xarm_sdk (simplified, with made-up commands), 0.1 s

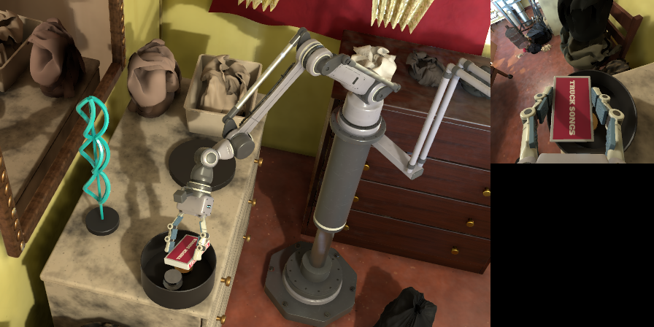R 692 116 140, 58 51 -64, 46 -85 -26, 68. Camera 1225 914 1466, -46 -52 -72, -81 58 9
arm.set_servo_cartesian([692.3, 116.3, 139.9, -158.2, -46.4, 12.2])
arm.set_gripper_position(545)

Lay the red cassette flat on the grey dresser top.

arm.set_servo_cartesian([682.4, 62.1, 134.9, -164.3, -43.4, 10.1])
arm.set_gripper_position(475)
